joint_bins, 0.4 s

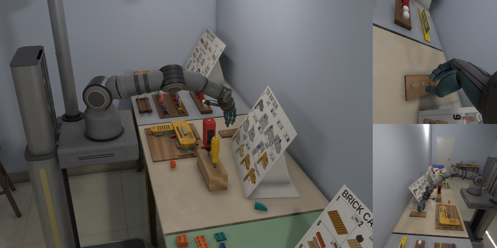R joints 15 74 47 69 -45 23 -14, 615 193 62, 0 0 -100, 71 71 0, 18, tips 13 24 104, 20 55 105, 5 55 105. Torso joints 583. Base. Camera 91 -1343 901, 18 87 -46, 98 -21 -1

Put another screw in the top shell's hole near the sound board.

127 130 129 125 129 129 126 56 128 128 128 128 128 128 128 128 128 128 128 128 128
